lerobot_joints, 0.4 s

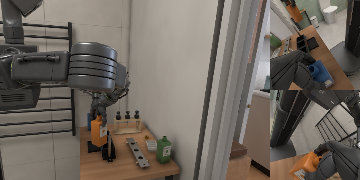R joints 106 61 -119 126 123 -56 -70, 337 -153 213, 0 -1 -100, -47 88 -1, 44, tips 13 9 105, 20 66 105, 5 66 105, -8 34 48, -18 34 43. L joints 84 58 -113 103 111 -55 -54, 396 221 91, -22 19 -96, 3 98 19, 45, tips 13 -9 105, 20 -66 105, 6 -67 105, -8 -34 48, -18 -35 43. Torso joints 784. Base. Camera 156 -821 517, 45 86 -23, 89 -45 4
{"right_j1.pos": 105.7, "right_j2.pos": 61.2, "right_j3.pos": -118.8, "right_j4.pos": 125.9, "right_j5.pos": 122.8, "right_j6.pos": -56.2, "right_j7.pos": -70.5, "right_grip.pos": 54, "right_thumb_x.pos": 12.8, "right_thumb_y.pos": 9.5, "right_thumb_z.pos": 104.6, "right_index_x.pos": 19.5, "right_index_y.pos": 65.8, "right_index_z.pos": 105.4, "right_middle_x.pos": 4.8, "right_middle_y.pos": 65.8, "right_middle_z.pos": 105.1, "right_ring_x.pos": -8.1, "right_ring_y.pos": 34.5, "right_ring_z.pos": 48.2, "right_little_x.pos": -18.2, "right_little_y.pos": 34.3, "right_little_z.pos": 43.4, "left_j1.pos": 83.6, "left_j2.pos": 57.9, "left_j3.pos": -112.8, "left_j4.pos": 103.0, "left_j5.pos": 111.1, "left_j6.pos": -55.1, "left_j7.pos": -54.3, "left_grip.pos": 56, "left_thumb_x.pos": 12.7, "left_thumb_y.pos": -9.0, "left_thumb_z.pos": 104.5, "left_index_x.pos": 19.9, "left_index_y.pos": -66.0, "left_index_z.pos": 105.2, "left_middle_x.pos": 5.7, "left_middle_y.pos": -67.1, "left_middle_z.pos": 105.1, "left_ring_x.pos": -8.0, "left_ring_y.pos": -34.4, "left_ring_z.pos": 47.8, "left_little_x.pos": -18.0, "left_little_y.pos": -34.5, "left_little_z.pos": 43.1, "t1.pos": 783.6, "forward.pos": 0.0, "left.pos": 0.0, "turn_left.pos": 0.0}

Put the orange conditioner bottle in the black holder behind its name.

{"right_j1.pos": 116.0, "right_j2.pos": 57.6, "right_j3.pos": -125.0, "right_j4.pos": 135.9, "right_j5.pos": 91.5, "right_j6.pos": -34.4, "right_j7.pos": -1.6, "right_grip.pos": 36, "right_thumb_x.pos": 14.0, "right_thumb_y.pos": 30.9, "right_thumb_z.pos": 100.8, "right_index_x.pos": 18.6, "right_index_y.pos": 53.6, "right_index_z.pos": 103.5, "right_middle_x.pos": 4.6, "right_middle_y.pos": 54.6, "right_middle_z.pos": 102.3, "right_ring_x.pos": -8.1, "right_ring_y.pos": 35.5, "right_ring_z.pos": 47.2, "right_little_x.pos": -18.2, "right_little_y.pos": 35.3, "right_little_z.pos": 42.4, "left_j1.pos": 83.5, "left_j2.pos": 57.8, "left_j3.pos": -112.8, "left_j4.pos": 102.9, "left_j5.pos": 111.0, "left_j6.pos": -55.1, "left_j7.pos": -54.3, "left_grip.pos": 38, "left_thumb_x.pos": 13.6, "left_thumb_y.pos": -30.1, "left_thumb_z.pos": 100.8, "left_index_x.pos": 18.9, "left_index_y.pos": -54.0, "left_index_z.pos": 103.3, "left_middle_x.pos": 4.5, "left_middle_y.pos": -57.3, "left_middle_z.pos": 102.2, "left_ring_x.pos": -9.0, "left_ring_y.pos": -36.0, "left_ring_z.pos": 46.3, "left_little_x.pos": -18.1, "left_little_y.pos": -35.6, "left_little_z.pos": 43.0, "t1.pos": 784.4, "forward.pos": -0.2, "left.pos": 0.1, "turn_left.pos": 0.0}
